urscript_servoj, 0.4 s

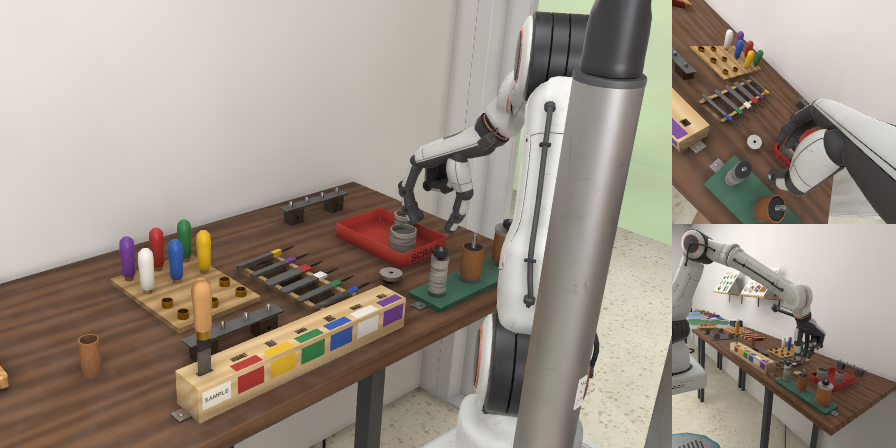R joints 51 17 99 26 65 -106, 522 -353 937, 3 1 -100, 97 25 3, 51, tips 21 30 177, 34 102 178, 9 103 178, -14 57 93, -31 55 84. Torso joints 419. Base. Camera -352 689 1512, 68 -62 -40, -66 -75 4
servoj([0.8917, 0.2933, 1.7247, 0.4579, 1.1341, -1.8495])
rq_move(159)
set_thumb([0.021, 0.030, 0.177])
set_index([0.034, 0.102, 0.178])
set_middle([0.009, 0.103, 0.178])
set_ring([-0.014, 0.057, 0.093])
set_little([-0.031, 0.055, 0.084])
set_torso([0.419])
set_base([0.000, 0.000, 0.0000])

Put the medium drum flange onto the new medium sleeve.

servoj([0.7722, 0.3170, 1.8041, 0.5774, 0.9561, -1.8007])
set_thumb([0.022, 0.030, 0.177])
set_little([-0.030, 0.055, 0.084])
set_base([0.000, 0.000, 0.0003])
